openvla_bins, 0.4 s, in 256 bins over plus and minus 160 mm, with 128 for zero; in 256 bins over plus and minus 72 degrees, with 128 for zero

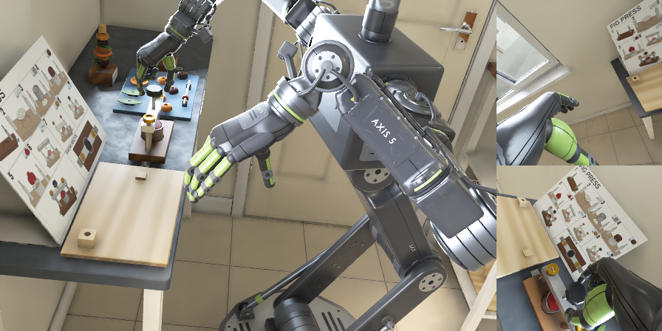R -232 -190 1385, -12 81 57, -87 20 -45, 31, tips 15 15 125, 15 79 126, 6 43 74, -10 40 66, -21 39 59. L -25 26 817, -13 82 56, 96 -5 28, 96, tips 15 12 123, 21 -106 124, 4 -106 125, -13 -107 122, -28 -104 102. Base. Camera 806, 13 -82 -56

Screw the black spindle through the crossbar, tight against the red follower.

127 128 128 130 111 117 83 128 128 128 128 128 128 128 128 128 128 128 128 128 128 128 128 128 128 128 128 128 255 128 128 128 128 128 128 128 128 128 128 128 128 128 128 128 128 128 128
